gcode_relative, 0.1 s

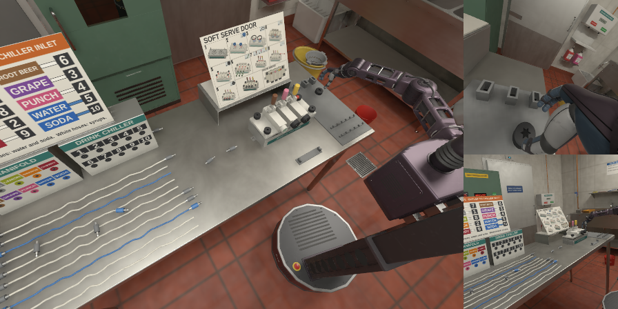R 700 -136 894, 5 25 -97, 98 -19 0, 54, tips 13 6 104, 20 73 105, 6 73 106, -8 34 55, -18 33 50. Base. Camera -60 638 1703, 48 -18 -86, -29 -96 4

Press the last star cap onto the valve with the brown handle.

G91 G1 X-0.4 Y-0.2 Z-1.9 A0.0 B0.0 C0.0 S54.5
